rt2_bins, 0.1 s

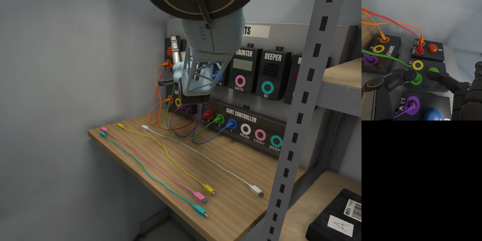R 843 189 256, 54 84 1, -10 5 99, 23, tips 0 -25 158, 30 124 157, 0 22 160, -30 117 164. Camera 255 -535 447, 57 71 -40, 79 -62 3

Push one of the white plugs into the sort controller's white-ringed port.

0 115 127 130 119 133 127 217 128 128 128 128 128 128 128 128 128 128 128 128
